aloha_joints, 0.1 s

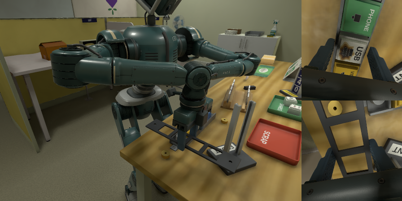R joints 97 38 -98 102 -85 85 -132, 455 -147 922, 0 0 -100, -27 96 0, 59. L joints 80 16 -88 110 80 -92 19, 350 -4 871, 0 0 -100, 96 27 0, 60. Torso joints 349. Base. Camera 740 -466 1266, -75 49 -45, 55 84 0
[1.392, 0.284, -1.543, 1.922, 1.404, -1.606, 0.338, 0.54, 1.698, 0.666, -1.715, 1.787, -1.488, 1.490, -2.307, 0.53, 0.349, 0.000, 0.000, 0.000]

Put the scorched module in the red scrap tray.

[1.392, 0.282, -1.543, 1.921, 1.403, -1.606, 0.340, 0.18, 1.698, 0.666, -1.715, 1.787, -1.488, 1.490, -2.307, 0.44, 0.349, 0.000, 0.000, 0.000]
